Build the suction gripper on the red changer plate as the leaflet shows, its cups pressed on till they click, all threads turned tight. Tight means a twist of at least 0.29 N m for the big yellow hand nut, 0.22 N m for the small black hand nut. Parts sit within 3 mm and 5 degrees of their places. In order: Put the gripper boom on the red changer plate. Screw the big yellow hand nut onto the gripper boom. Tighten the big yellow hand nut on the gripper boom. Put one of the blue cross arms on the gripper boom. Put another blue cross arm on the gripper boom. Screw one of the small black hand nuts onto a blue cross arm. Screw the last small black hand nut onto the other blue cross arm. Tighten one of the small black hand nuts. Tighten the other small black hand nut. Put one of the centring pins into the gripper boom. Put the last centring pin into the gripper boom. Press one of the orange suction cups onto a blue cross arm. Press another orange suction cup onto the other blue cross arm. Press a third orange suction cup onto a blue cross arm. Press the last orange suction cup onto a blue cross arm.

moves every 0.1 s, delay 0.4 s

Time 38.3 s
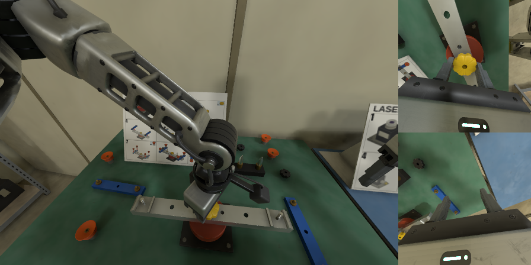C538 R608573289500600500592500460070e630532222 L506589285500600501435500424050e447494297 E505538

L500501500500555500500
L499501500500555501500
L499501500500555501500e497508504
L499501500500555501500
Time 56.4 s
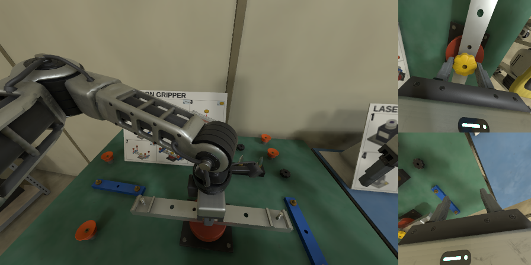C538 R608573289500600500592500460070e630532222 L505590285500600500494500400050e439520307 E505538

L500500500500477500500
L500500500500457500500
L500500500500447500500e501493499
L500500500500445500500
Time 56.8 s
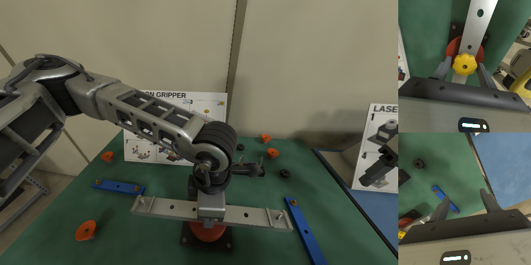C538 R608573289500600500592500460070e630532222 L505590285500600500495500400060e439520307 E505538

L500500500500445500500
L500500500500445499500
L500500500501445500500e501495499
L500500500500444500500
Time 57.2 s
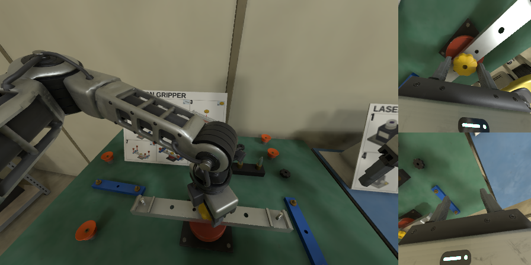C538 R608574289500600500592500460070e630532222 L505590285500600500554500416060e439519307 E505538

L501500500500444500500e503491498
L500500500500445500500
L500500500500445500500
L500500500500445499500
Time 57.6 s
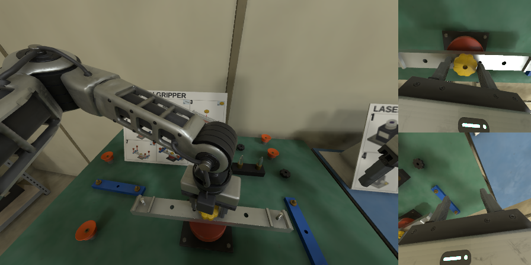C538 R608573289500600500592500460070e630532222 L505590285500600501598501481060e439517306 E505538

L500500500500445499500
L500500500500445500500
L500500500500445500500e503491497
L500500500500445500500
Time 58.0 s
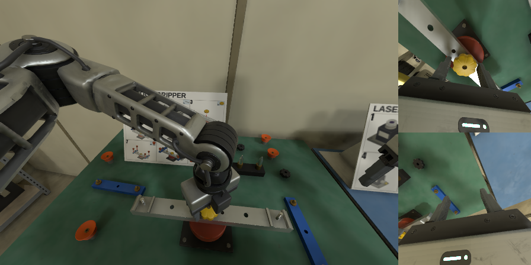C538 R608573289500600500592500460070e630532222 L506590285500600500581500558060e440514306 E505538

L500500500500444500500
L500500500500444500500
L500499500500445500500
L500500500500445500500e504489496
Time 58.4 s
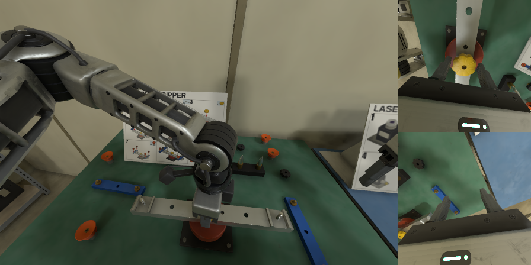C538 R608573289500600500592500460070e630532222 L506590285500600500514500599060e440511305 E505538

L500500500500445500500
L500500500501445500500
L500500500500445500500
L500500500500445500500
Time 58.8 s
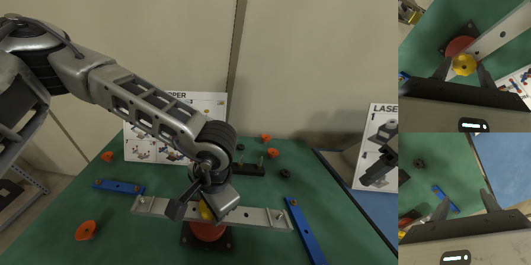C538 R608573289500600500592500460070e630532222 L506589285500600500438500578060e441508304 E505538

L500500500500444500500
L500500500500444500500e505488495
L500500500500445500500
L500500500500449500500
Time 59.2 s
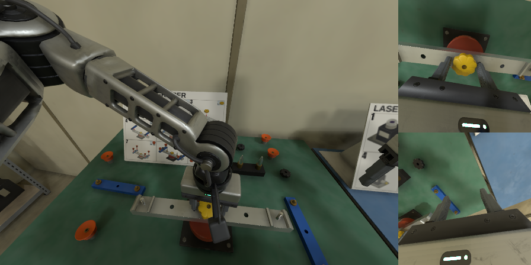C538 R608573289500600500592500460070e630532222 L506590285500600500400500509060e443504302 E505538

L500500500500467500500
hold
hold
hold
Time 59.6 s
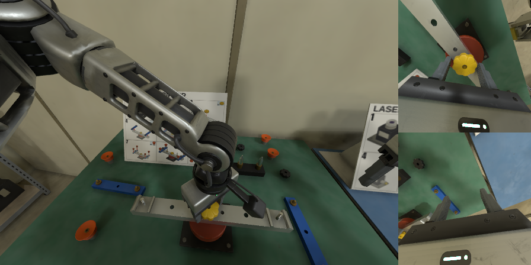C538 R608573289500600500592500460070e630532222 L506590285500600500425500434060e445499301 E505538

L500500500500500500475
hold
hold
hold
L500500500500512500500
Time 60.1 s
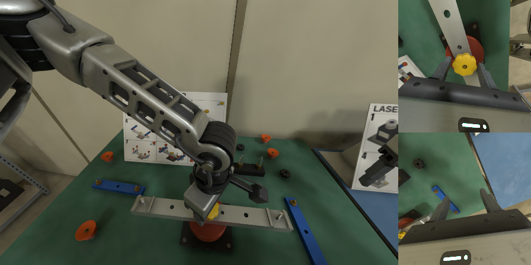C538 R608573289500600500592500460070e630532222 L506590285500600500439500420060e445498300 E505538

L500500500500534500500
L500500500500549500500
L500500500500554500500
L500500500500555500500e496508504
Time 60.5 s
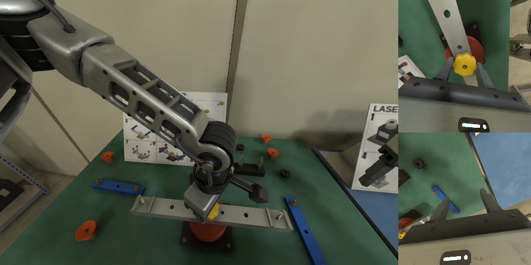C538 R608573289500600500592500460070e630532222 L505590285500600500440500420051e445498300 E505538

L500500500500556500500
L500500500500555500500
L499500500500555500500
L499500500500555500500
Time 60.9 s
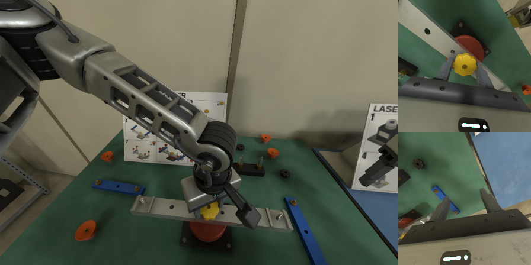C538 R608573289500600500592500460070e630532222 L506590285500600500405500470051e444502302 E505538

L499500500500555500500
L499500500500555500500e498506502
L499500500500555501500
L499500500500555501500
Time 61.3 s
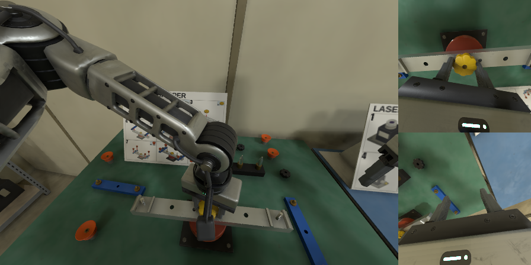C538 R608574289500600500592500460070e630532222 L506590285500600500413500548051e442506303 E505538

L499500500500555501500
L499500500500556501500
L499500501500556501500e499504501
L499500501500555501500
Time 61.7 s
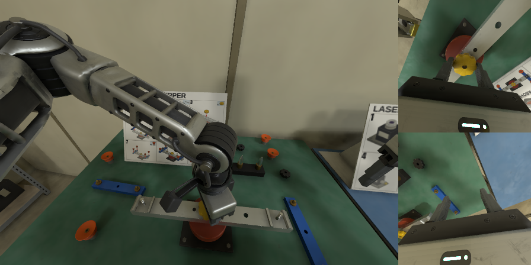C538 R608574289500600500592500460070e630532222 L506590285500600500475500597051e441510305 E505538

L499500501501555501500
L499500501501555501500
L499500501501555500500
L499500501501555500500e498504501
